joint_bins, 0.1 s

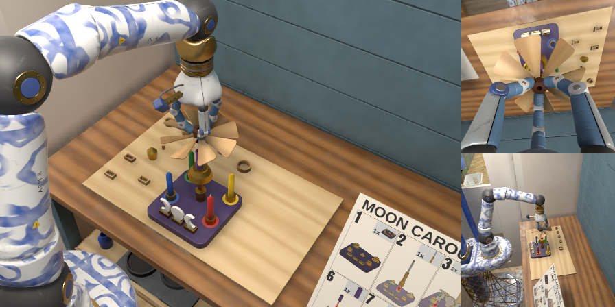R joints -34 13 -38 96 8 74 -58, 480 9 258, 0 -1 -100, 62 78 -1, 20, tips 0 -16 146, 17 9 146, -17 10 146. Torso joints 532. Camera -69 -437 921, 58 39 -72, 58 -81 3

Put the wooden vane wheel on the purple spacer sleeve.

121 131 120 132 132 123 125 10 128 128 128 128 128 128 128 128 128 128
